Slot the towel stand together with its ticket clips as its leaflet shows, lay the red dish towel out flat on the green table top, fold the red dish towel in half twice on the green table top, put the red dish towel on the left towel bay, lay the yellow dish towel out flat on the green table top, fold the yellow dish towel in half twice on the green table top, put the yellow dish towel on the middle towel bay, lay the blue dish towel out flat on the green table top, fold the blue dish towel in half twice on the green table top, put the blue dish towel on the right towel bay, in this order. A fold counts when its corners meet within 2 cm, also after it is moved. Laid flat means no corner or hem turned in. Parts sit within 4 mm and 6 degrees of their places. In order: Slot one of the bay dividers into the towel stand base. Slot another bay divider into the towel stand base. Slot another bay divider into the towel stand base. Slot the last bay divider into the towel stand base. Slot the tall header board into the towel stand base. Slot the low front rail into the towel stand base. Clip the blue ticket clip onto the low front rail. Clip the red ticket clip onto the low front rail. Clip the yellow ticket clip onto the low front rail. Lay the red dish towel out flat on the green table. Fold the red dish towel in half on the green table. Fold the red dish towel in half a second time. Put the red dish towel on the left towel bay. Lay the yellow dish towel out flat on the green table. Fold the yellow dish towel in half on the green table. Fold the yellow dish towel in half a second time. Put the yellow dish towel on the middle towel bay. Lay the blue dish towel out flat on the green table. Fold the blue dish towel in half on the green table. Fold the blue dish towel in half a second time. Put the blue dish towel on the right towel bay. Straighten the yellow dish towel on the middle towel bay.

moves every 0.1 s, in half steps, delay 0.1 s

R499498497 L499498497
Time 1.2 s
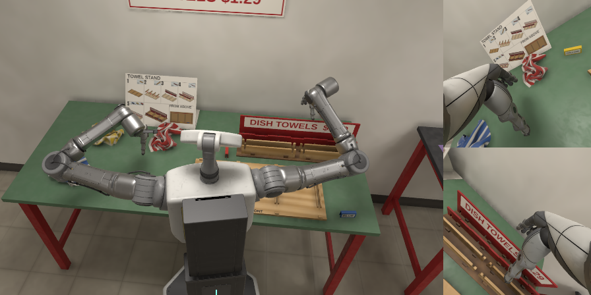C544 R614768588500600500488500599104t509490633i525612635m507613635r489613631e644767495 L414793553500600500512500401104t509510633i525388635m506387635r489387631e344761484

B497497498
B491491493
B482481487
B473472480
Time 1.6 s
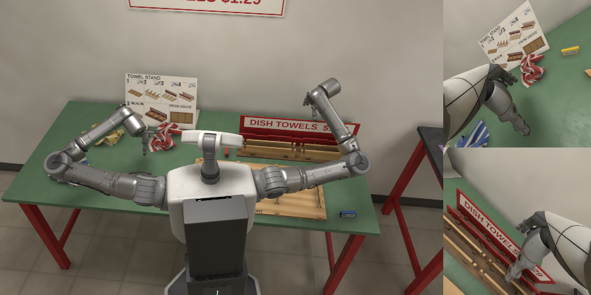C544 R618768585500600499490501599104t509490633i525612635m507613635r489613631e646766492 L418793552500600500510500401104t509510633i525388635m506387635r489387631e346761484

L508494493 B466465475
B460460470
B457457468
B455455467
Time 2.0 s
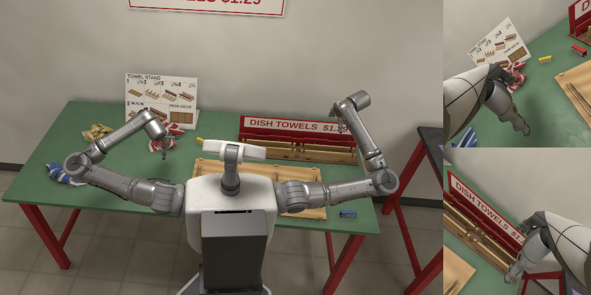C544 R647768560500600500498500600104t509490633i525612635m507613635r489613631e665766469 L445793544500600500502500400104t509510633i525388635m506387635r489387631e365760482

B456456468
B459459469
B464464472
B470470477
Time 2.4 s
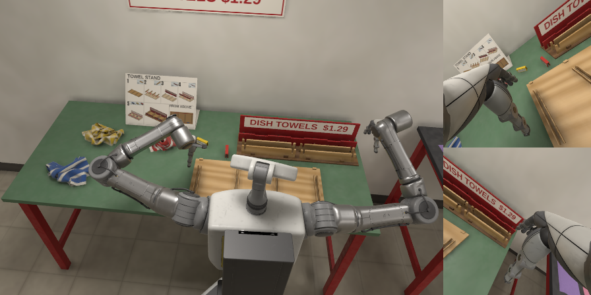C544 R679768529500600500507500600104t509490633i525612635m507613635r489613631e688767436 L476792531500600500493500400104t509510633i525388635m506387635r489387631e390761478

B478478484
B488487491
hold
hold
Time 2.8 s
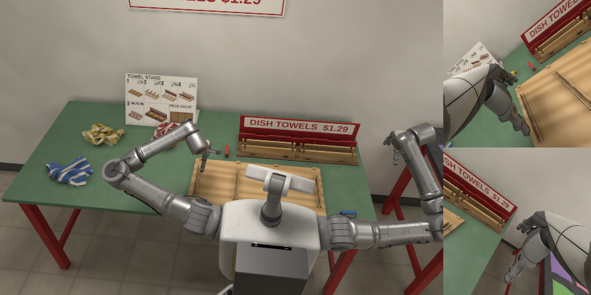C544 R691768514500600500511500599104t509490633i525612635m507613635r489613631e698766418 L489792525500600500489500401104t509510633i525388635m506387635r489387631e403761474

hold
hold
hold
hold
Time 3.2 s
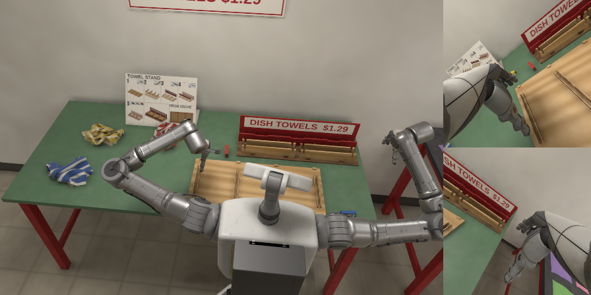C544 R690768515500600500511500599104t509490633i525612635m507613635r489613631e698766417 L488793526500600500489500401104t509510633i525388635m506387635r489387631e403761475

hold
hold
hold
hold
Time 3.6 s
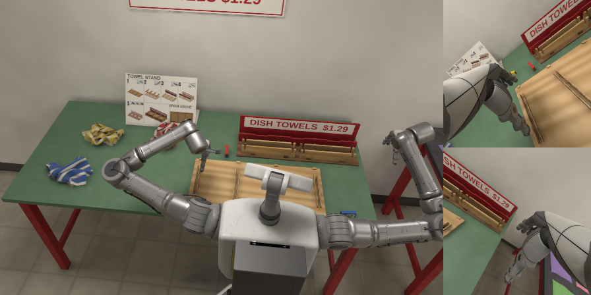C544 R691768515500600500511500599104t509490633i525612635m507613635r489613631e698767417 L488793526500600500489500401104t509510633i525388635m506387635r489387631e404761475

hold
L505500496498500496500
L516504496494500490500e506500506
L532506493492498482500e505496507
L546506487485496473500e507496511
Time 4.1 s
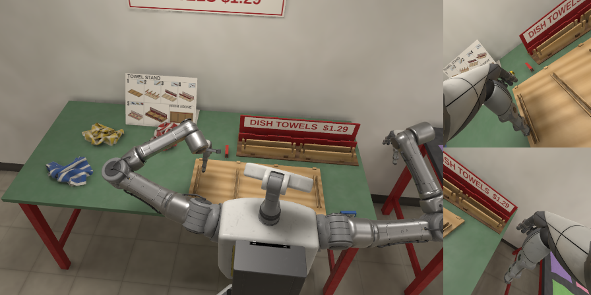C544 R691768515500600500511500599104t509490633i525612635m507613635r489613631e698766417 L491793525505600497489498401104t509510633i525388635m506387635r489387631e404761475

L558506483479494465500e509500512
L571502481474492457500e508500514
L581498479467486449500e512498516
L587490481459480442500e513498517
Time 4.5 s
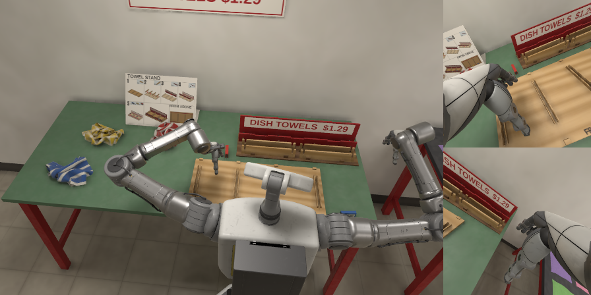C544 R690768515500600500511500599104t509490633i525612635m507613635r489613631e698766417 L506794521532593482492484402104t509510633i525388635m506387635r489387631e405760478

Re501496503 L591476485451474437500e512496516
Re500498504 L591466494442466432500e514496520
L588454511432456429500e514494520
Re500500504 L581446535424446427500e516492521
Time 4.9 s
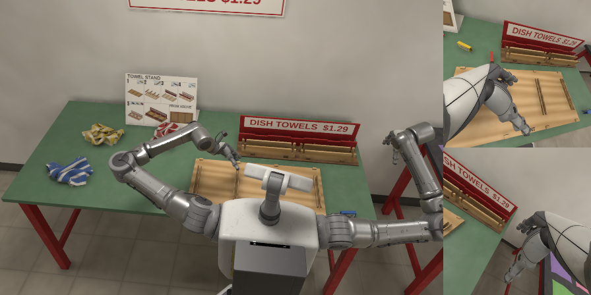C544 R691768515500600500511500599104t509490633i525612635m507613635r489613631e698766417 L528787519575557465497451413104t509510633i525388635m506387635r489387631e408759482

L567442564418436426500e517492523
L553432593410430423500e520492525
L548412613400426417500e530492536
Re500500504 L546390621390428410500e543494545
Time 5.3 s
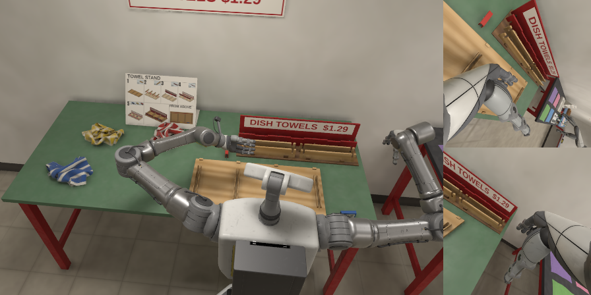C544 R691768515500600500511500599104t509490633i525612635m507613635r489613631e698766417 L543771536599490494488411456104t509510633i525388635m506387635r489387631e413756487

L545376618384434404500
L541382613380442404500
L536406606377450404500
L530436600373454404500
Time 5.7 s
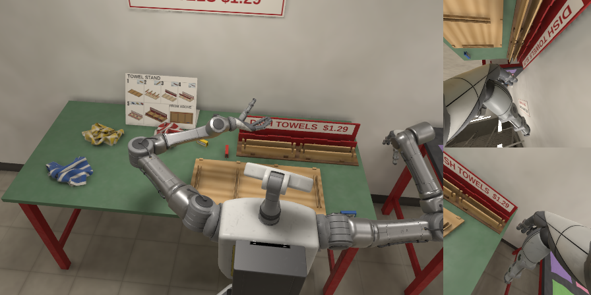C544 R691768515500600500511500599104t509490633i525612635m507613635r489613631e698766417 L551745565563454563433427515104t509510633i525388635m506387635r489387631e423754498

L529472590373456409500
L532502573376456415500e580486546
L536526553379454422500e580480541
L541544533385452427500e580482537
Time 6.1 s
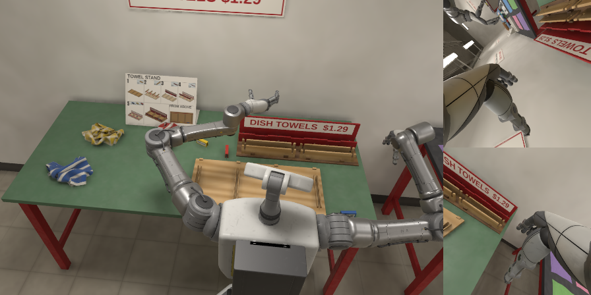C544 R691768515500600500511500599104t509490633i525612635m507613635r489613631e698766417 L556743585519507598402507518104t509510633i525388635m506387635r489387631e439752509

L541560512392452436500e577482530
L538568499398448444500e576476525
L531574486407444454500e571476520
L522572478417442464500e569478516
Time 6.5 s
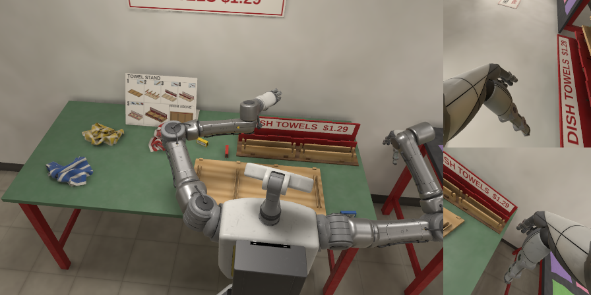C544 R691768515500600500511500599104t509490633i525612635m507613635r489613631e698766417 L564760587505571570420544460104t509510633i525388635m506387635r489387631e455747515

L511568472428442473500e562480512
L505562466439444481500e555478508
L499554465450448487500e547482506
L497546466458452492500e545486505
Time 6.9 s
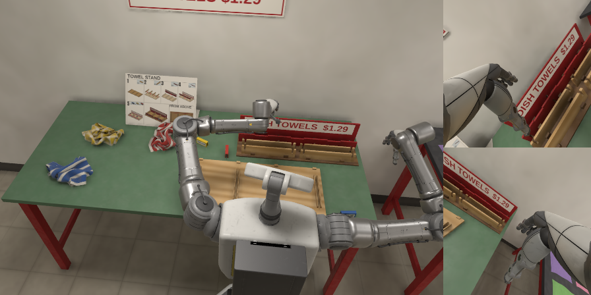C544 R691768515500600500511500599104t509490633i525612635m507613635r489613631e698766417 L567776580501596528454525415104t509510633i525388635m506387635r489387631e467743518

L496536468465458496500e537488503
L495528472473464498500e531490502
L495520476481472501500e527492502
L497512482488482500500e522494501
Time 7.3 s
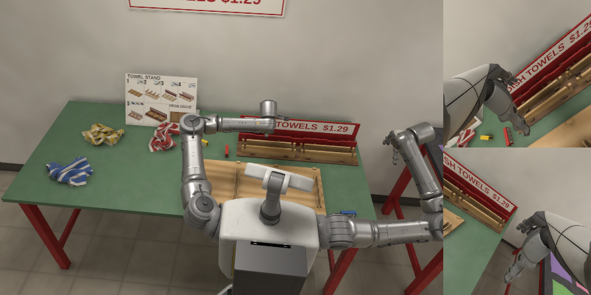C544 R691768515500600500511500599104t509490633i525612635m507613635r489613631e698766417 L566784573500600504483504402104t509510633i525388635m506387635r489387631e474740519

L497506489493490500500
hold
hold
hold
hold
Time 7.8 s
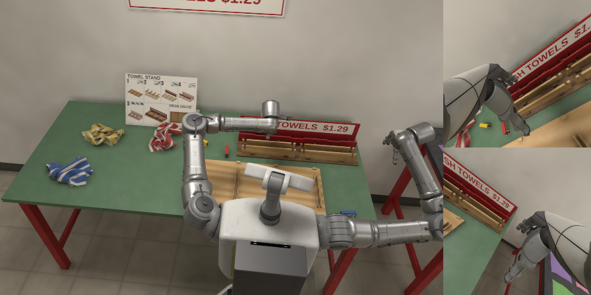C544 R691768515500600500511500599104t509490633i525612635m507613635r489613631e698766417 L566785571500600500489500401104t509510633i525388635m506387635r489387631e476739519

L497498498
L495496497
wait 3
R493502505t500503501i500497501m500497500r500497500 L498500499t500497501i500503501m500504500r500503500
R488508514t501507501i500493501m500493500r500493500 L500504500t501493501i500507501m500507500r500507500
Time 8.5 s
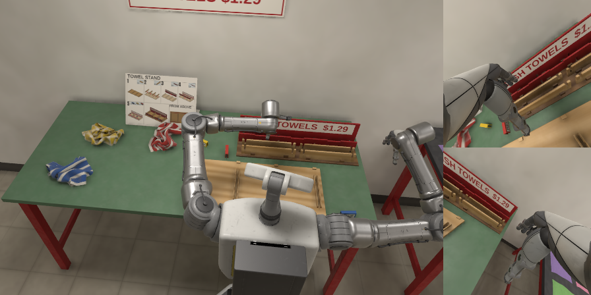C544 R691768515500600500511500599104t509490633i525612635m507613635r489613631e698766417 L566785571500600500489500401104t509510633i525388635m506387635r489387631e476739519

R478516527t502510500i500490500m500490500r500490500 L501512503t502490500i500510500m500510500r500510500
R471524539t502511500i500490500m500489500r500489500 L501516505t502489500i500510500m500511500r500511500
R463528548t502509499i500491499m500489500r500489500 L502520508t501491499i500509499m500511500r500511500
R460532553t501509500i500491500m500489500r500489500 L502522508t501491500i500509500m500511500r500511500
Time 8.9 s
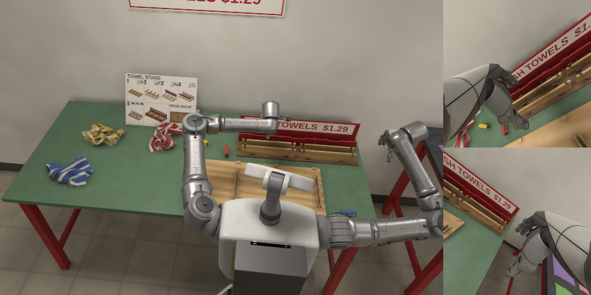C544 R687772521500600499511501599086t510500634i525602636m506603635r489603631e698767421 L566787572500600500489500401085t510500634i525398636m506398635r489397631e477740519

R459534555t502509500i500490500m500489500r500489500 L502522508t502491500i500510500m500511500r500511500
R459532555t502510500i500490500m500489500r500489500 L502520508t502490500i500511500m500511500r500511500
R458532554t502511500i500489500m500489500r500489500 L502522508t502489500i500511500m500511500r500511500
R458534554t502511500i500489500m500489500r500489500 L505524507t502489500i500511500m500511500r500511500
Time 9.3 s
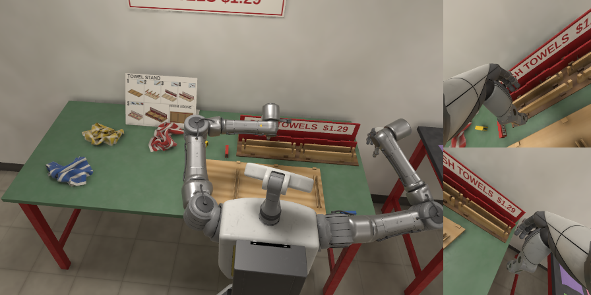C544 R678779533500600499511501599062t512511634i525590636m506589635r489589631e695771433 L567792574500600500489500401061t512489634i525410636m506411635r489411631e478744520

R459534555t502510501i500489500m500489500r500489500 L504522509t502490500i500511500m500511500r500511500
R460532553t501509501i500495500m500495500r500495500 L502520508t501491500i500505500m500505500r500505500
R460532553t500502500i500495500m500495500r500496500 L502522508t500498500i500505500m500505500r500505500
R459532555t500503500i500497500r500498500 L502522508t500498500i500503500m500502500r500502500
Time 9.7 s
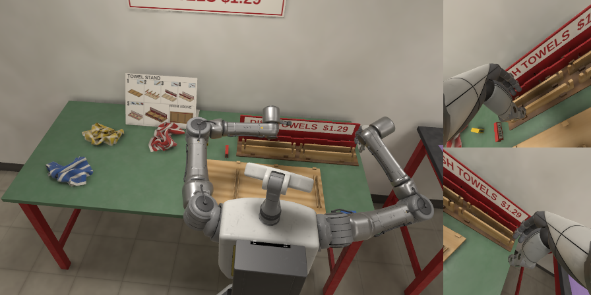C544 R670787545500600499511501599037t514524634i525577636m506576635r489576631e691777445 L569798577500600500489500401036t514476634i525423636m506424635r489424631e480747520

R459534555t500503499m500498499 L503522506t500501500i500501500m500501500e515514502
R459534555t501510498i500495499m500498499 L503522506t500494499i500504499m500502499e513510501
R460534553t500502500i500499500m500499500 L502522508t500500501i500501500m500501500
R460532553t500503499i500497499m500499500 L504522509t500501500m501500500
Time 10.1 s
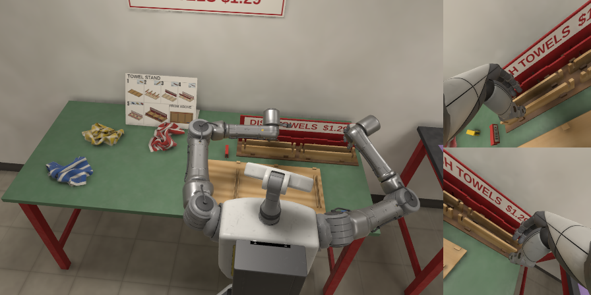C544 R661795557500600499511501599029t515529634i525573635m506574635r489574631e684782456 L570803579500600500489500401032t514474634i525426635m506426635r489425631e482749521

R460532553t499496501i500502500m500501501 L504522509t500495499i500503499m500502500
R462538550 L503524506t500498500i500499500m500499500
R470544540 L501528505i500499500
R478552527 L501532503m500499500
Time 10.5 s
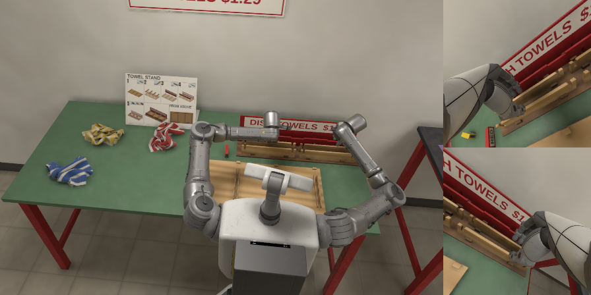C544 R653803569500600499511501599029t515529634i525573635m506574635r489574631e676786466 L571808581500600500489500401026t515471633i525429635m507427635r489425631e484753521

R488556514 L500536500
R493554505 L499534497
R496542500 L497526498
R497526498 L497516498
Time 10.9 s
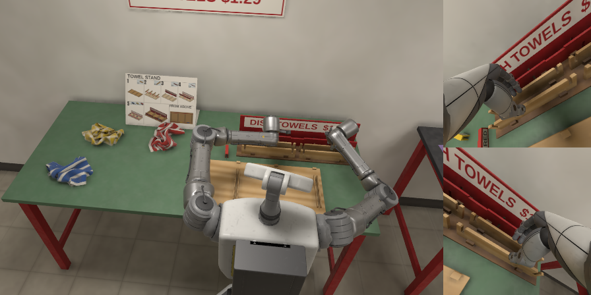C544 R650815573500600499511501599030t515528634i525574635m506574636r489574631e672792467 L571816582500600500489500401029t515472634i525426635m507426635r489425631e485758521

R499512497
hold
L498498499
hold
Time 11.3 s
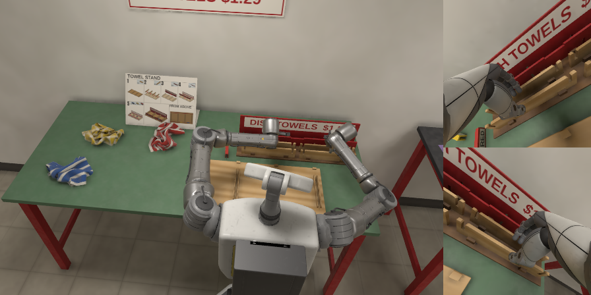C544 R650819573500600500511500599030t515528634i525574635m506574636r489574631e672794467 L571819582500600500489500401029t515472634i525426635m507426635r489425631e485760521

R497496498
hold
R497494498
R496494495
R496494495
hold
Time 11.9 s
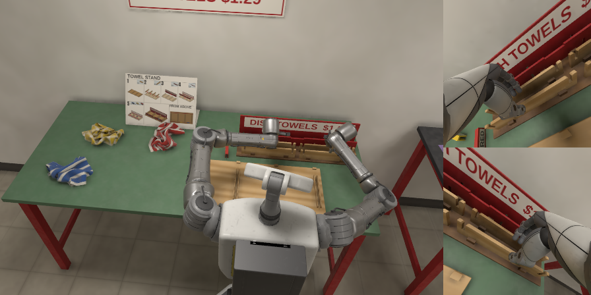C544 R650818573500600500511500599030t515528634i525574635m506574636r489574631e672794467 L571819582500600500489500401029t515472634i525426635m507426635r489425631e485760521

hold
hold
R498502499t500503500i500499500m500497500r500497500 L497502498t500497500i500502500m500502500r500502500
R498506499t501505500i500496500m500495500r500495500 L498506496t501495500i500504500m500505500r500505500
R497514498 L498514496i500504500
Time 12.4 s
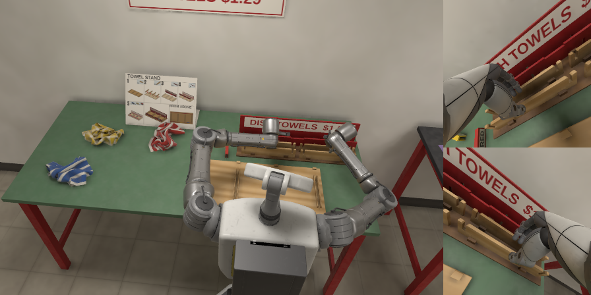C544 R650818573500600500511500599030t515528634i525574635m506574636r489574631e672794467 L571819582500600500489500401029t515472634i525427635m507427635r489426631e485760521

R498522496i500496500 L498522496t500497499i500501500m500501500e505510499
R498528496t500503499i500499500m500499499 L498526496t501489497i499506498m500502499
R499528497501500498500t501508498i500497499m500497499 L498528496t499500500i500501500m500500501
R498526496t500499500i500501500m500499500 L499528495t500495499i500503499m500502499
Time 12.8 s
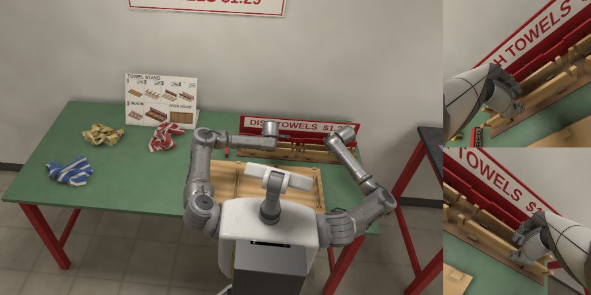C544 R650822573500600500511500599021t516532634i525569635m506569636r489570631e672796465 L571823582500600500489500401020t516467634i525430635m507430635r489430631e485762521

R498524496t500502500i500498500m500499500 L498522496t500492498i500505499m500504499
R499518497t499496501i500500501m500501500 L498516496t499504501i500499501m500501500
R499510497 L498510496m500499501
hold
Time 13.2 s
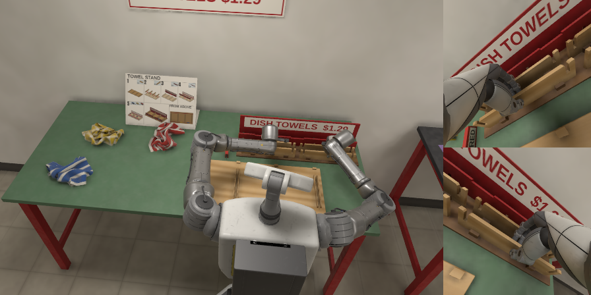C544 R650829573500600500511500599017t516535634i525568635m506567635r489569631e671799464 L571828581500600500489500401008t517459632i524435634m507433634r489430631e486765520

hold
Lt500501500
hold
Rt500501501i500498500m500499501r500498500 Lt500498500i500502500m500502500r500502500
Rt501504501i500495500m500496501r500495500 L498498499t501495500i500506500m500505500r500505500
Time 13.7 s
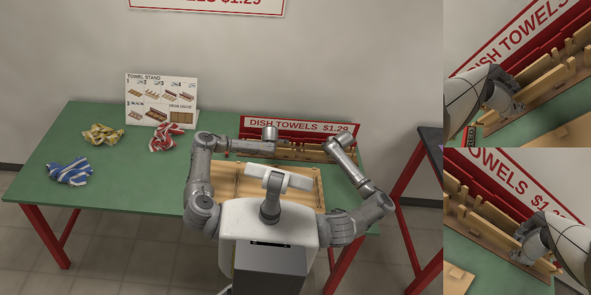C544 R650830572500600500511500599019t516533634i525568636m506568635r489569631e671799464 L571829581500600500489500401019t516468634i524432636m507432635r489430631e486766520

Ri500495500r500495500
Rt501506500i500494500m500494500r500495500 Lt501496500i500506500m500505500r500505500
Rt501506500i500494500m500494500r500495500 Lt501496500i500506500m500505500r500505500
Rt501506500i500494500m500494500r500495500 Li500506500m500505500r500505500
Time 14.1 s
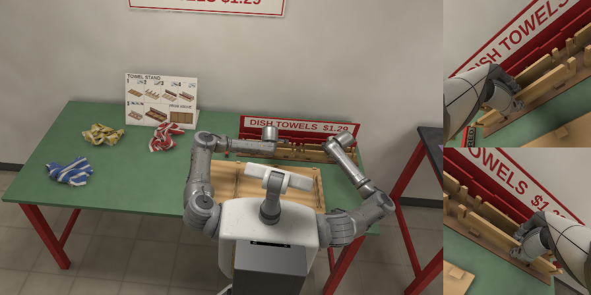C544 R650829572500600500511500599008t516538635i525562636m506563636r489564631e671799464 L571829581500600500489500401008t516462634i525438636m507437635r489436631e486766520

Rt500502499i500499499m500494499r500495500 Lt501496500i500503499m500505500r500505500
Rt501509497i499495498m500497498r500493500 Lt500495498i499505498m500502499r500506500
Rt502521491i498489495m500495496r500497499 Lt502482493i498511495m500504497r500506500
Rt504533485i497484493m500493495r500495498 Lt503471487i497516493m499507496r500505498
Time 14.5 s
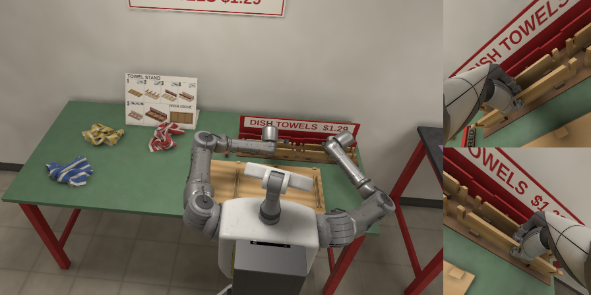C544 R650829573500600500511500599005t517539635i525559635m507559636r489559632e671799464 L571829581500600500489500401005t516462635i525441636m507441636r489442632e486766520

Rt504535484i497483493m499492496r500494497 Lt504468485i497517492m499508496r500506497
Rt504533485m499491496r500494497 Lt504469485i497517492r500507497
Rt504532485 Lt503469486r500506497
Rt504532485i496483492 Lt503470486
Rt504532485 Lt503470486r500507497
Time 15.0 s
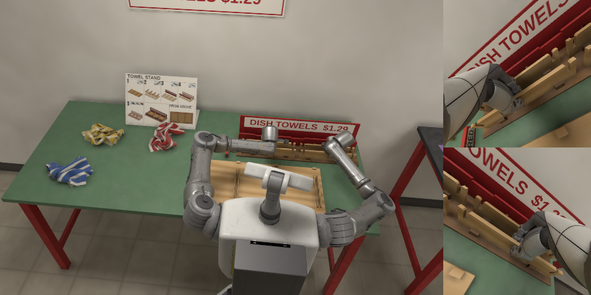C544 R650830573500600500511500599002t517541634i526559635m506559635r489559632e671799464 L571830581500600500489500401002t517460634i525442635m506441635r489442632e486766520

R497496498t504532485 Lt503470486r500506497
R497492498500500500500t504532485 L497492498t503470486
R498484499t504532485 L497484498t503470486
R499470497t503532485 L498472496t503470486
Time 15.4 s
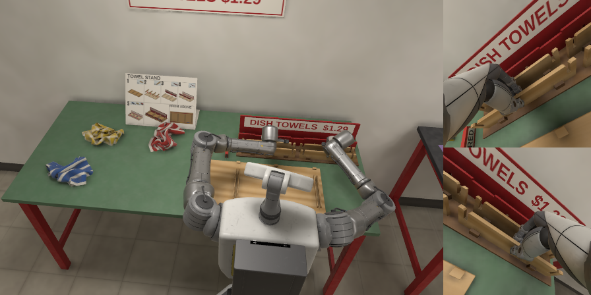C544 R650829573500600500511500599002t517541634i523559635m506559635r489559632e671799464 L571829581500600500489500401002t517460634i525442635m506441635r488442632e486766520

R498460496t503532485r500495498 L496460495t503470486
R498448492t503532485m500492496 L493448492t503470486
R496440486500500500500t503532485 L490442490498502499500t503470486i497518492e490464501
R491440479500494500500t503532485i498481492 L478442483498506499500t503470486e471462502
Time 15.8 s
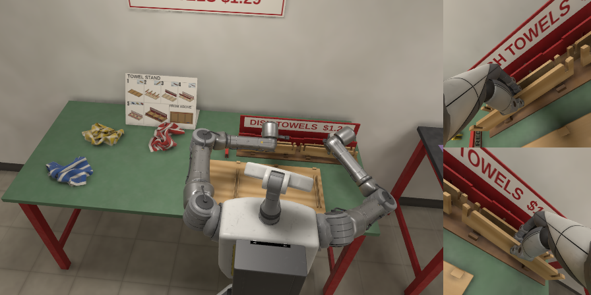C544 R650822572500600500511500599002t517541634i523560636m506559635r488558631e672796465 L571822581500600500489500401002t517460634i525441635m506441635r488442631e484762521

R486446471500488500500t503531485 L467446474500510500500t503470486e455466502
R482466462500482500500t503531485 L453466466500518500500t503470486e435484497
R481474457500474500500t502531485i499480491 L443474463500526500500t503469486e420484491
R478490453499470502500t502531486 L434492458498530499500t503469486e409492485
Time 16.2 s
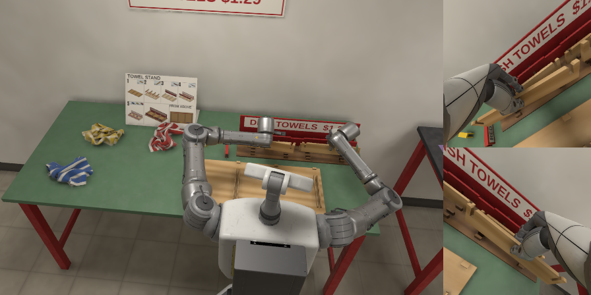C544 R648812567500600501503499600002t517542634i522561636m507559635r488557631e676792463 L565811576500600500481500402002t517461634i530443635m506441635r488441632e474754520

R478492453499468502500t502531486 L432496459498532499500t503469486m500507497
R478496453500466500500t502531485i496482492 L432498459497534501500t503469486i491517492
R477494452500466500500t502532485i495483492r500494497 L432496459497534501500t503469486
R477496452497468501500t502532485 L430496458500532500500t504469486
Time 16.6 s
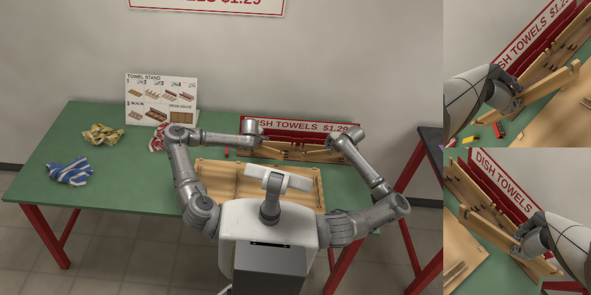C544 R644810557500600501479499598002t517541634i527559635m507559635r488559632e681791455 L551810567500600500459500409002t517461634i530444635m506442635r488441632e454753516

R478496453497468501500t502532485 L430498458500532500500t504469486i491517492
R478496453500466500500t503532485r501495498 L431500460498534499500t504469486e428482461
R479498456500466500500t503532485 L430500465498534499500t504468486i492519491r501507497e432476459
R482500460499468502500t503532485 L429500466498532499500t504469486i496520491r501505498
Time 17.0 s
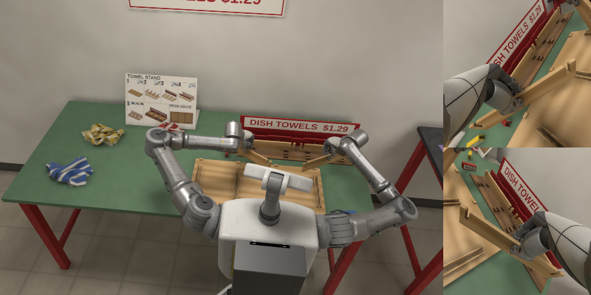C544 R640810548500600500459500591002t517541634i527559635m507559635r488559631e685790449 L539810559500600501440501420002t517460634i527442635m506442635r488442631e437750507

R482500462499468502500t503532485 L428502468498532499500t504470486
R481502464500468500500t503532485 L427504470500534500500t503470486i500520491r500503499
R483502465500466500500t503532485 L428504473499534502500t503471487
R483502465499466502500t503531485 L428504473497532501500t503471486r500501500
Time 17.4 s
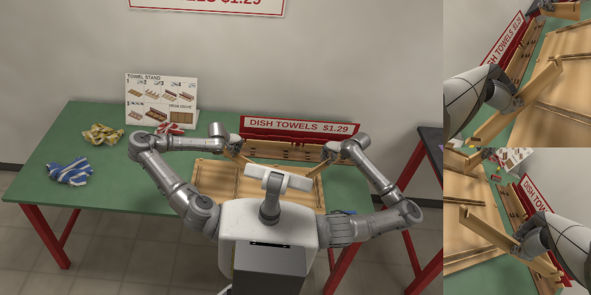C544 R636810539500600501436500577002t517541634i527559635m507559635r489559631e687788445 L522810551501600501421501439001t517459633i517440636m506442635r489446630e423745497

R483502465497468501500t503531485i495482492 L431504472498532499500t503471486
R483502465498468499500t503532485 L429504471500534500500t502471486
R483502465500468500500t503532485 L428504473499534502500t502471487r500502499
R483502465500468500500t503532485 L430502474499532502500t502471487i503521491
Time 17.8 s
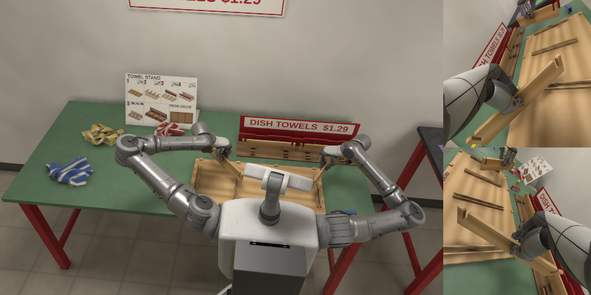C544 R632811531500600500419500559002t517541634i529558635m507559635r489560632e689787443 L507812545501600500408501460001t517459633i518440636m506442635r489445630e414741486

R483502465500468500500t503532485r500493497 L431504472498532499500t501471487
R483502465497468501500t504532485 L431504472498534499500t501471486e477496468
R483502465497468501500t504532485i492483492 L428504473499534502500t501470486i494518491r500506497e481496473
R485504466500468500500t504532485 L431502472499532502500t501469486i492516492e481502473
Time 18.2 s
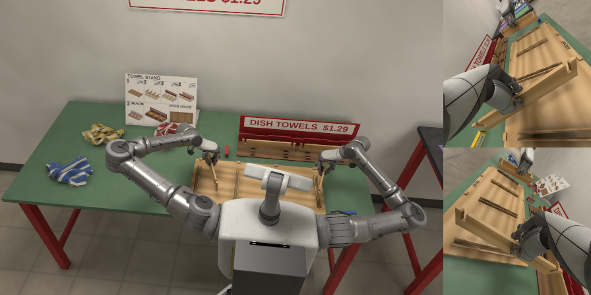C544 R629812524500600500407500538002t517541634i530558635m507559635r489560632e689787442 L493813539501600500401501483002t517460634i529443635m506442635r489441632e407739478

R486506469500470500500t504532485 L435506472498530499500t502469485e485504478
R488512472498476499500t504532485 L446512478498526499500t501470486i499519492r500503499
R491518479498480499500t504532485i493482491 L458520485499520502500t501471486i501521491r500501500
R494526487499488502500t504532485 L475526491499512502500t501471487
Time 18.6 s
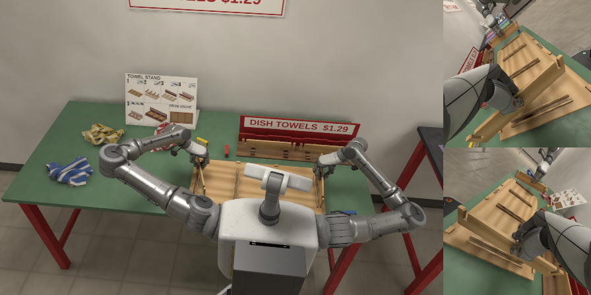C544 R626814517500600501401500517002t517541634i528559635m507559635r489559631e689788442 L479814534501600500400501505002t517459633i520440636m506442635r489445630e403739471

R497528494t504532485m499493497 L488530493499506502500t501471487r500503499
R499524497500498500500t504532485i503481492r500498499 L496524495t501471487
R499514497t504532485 L499514497t500471487
R499506497t504532485r500499500 Lt500471487
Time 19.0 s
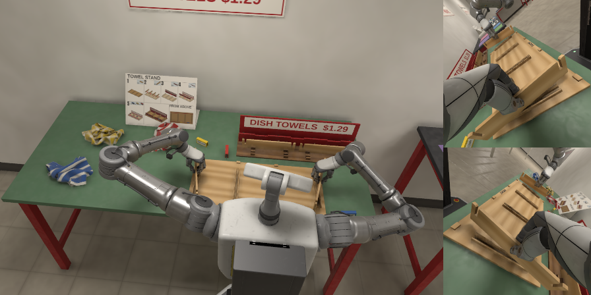C544 R625820516500600500401500511002t517541634i520560635m506559635r489555630e688791441 L476820532501600500401501511002t517459633i521440636m506442635r489444631e403742471

Rt504532485r500495498 L499500497t500471487
Rt504532485 Lt500471487
Rt504532485r500493497 Lt500471487
Rt504532485 Lt500471487
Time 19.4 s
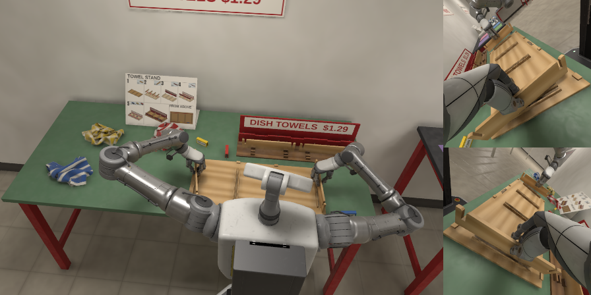C544 R625821516500600500401500511002t517540634i529558635m507559635r489560632e688791441 L476821532500600500401500511002t517459634i521440636m506442635r489444631e403742472

Rt504532485 Lt499471487
R504498498t504532485 L503498499t499471487
R504500498t505532485i492482491 Lt499471487
Rt505532485 Lt499471487
Rt505533485 Lt499471487
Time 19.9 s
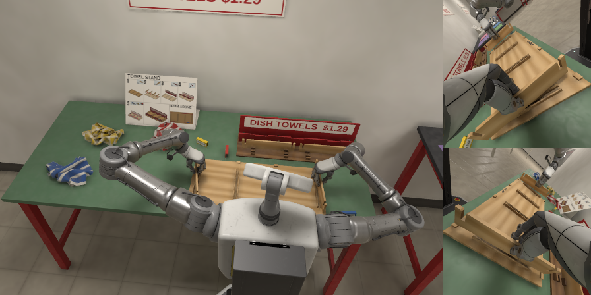C544 R625821516500600500401500511002t517540634i530557635m507559635r490560632e688791441 L476822532500600500401500511002t517459634i521440636m506442635r489444631e403742472

Rt505533485 Lt499471487
Rt505533484i491482491 Lt498471487
Rt506533484 L499498497500502500500t498471487
R501498498500502500500 L499498497499504497500t498471487
